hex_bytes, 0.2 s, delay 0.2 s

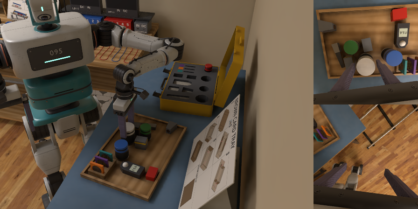R -488 715 790, 0 100 0, -88 0 -48, 128. L -118 854 973, 0 100 0, -31 0 -95, 71. Base. Camera 934, 0 60 80, 100 0 0

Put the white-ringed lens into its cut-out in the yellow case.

8008008008008008000008008008008047FA7FCC1A800800800
